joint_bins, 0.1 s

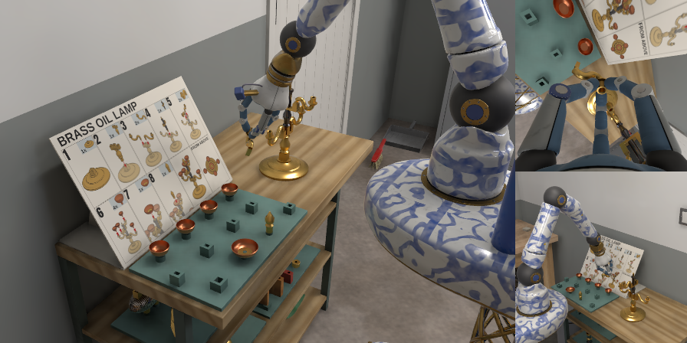R joints -2 21 6 124 -11 11 65, 530 57 192, 41 5 -91, 61 -75 24, 10, tips 0 -12 146, 12 7 146, -11 7 147. Torso joints 540. Base. Camera -131 945 712, 51 -70 -49, -80 -59 1

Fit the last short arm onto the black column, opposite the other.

142 128 137 123 126 134 109 0 128 128 128 128 128 128 128 128 128 128 128 128 128
